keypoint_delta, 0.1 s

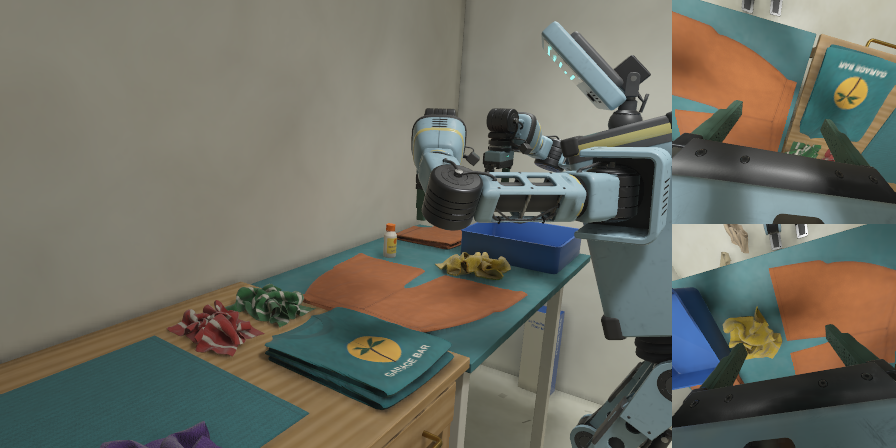R 486 266 1539, 0 100 0, -62 0 -78, 110. L 240 263 1225, 0 100 0, -62 0 -78, 110. Base. Camera 1381, 0 24 97, 100 -2 0

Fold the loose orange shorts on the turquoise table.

R504498497499500500499500500 L504498497499500500499500500 B500500500
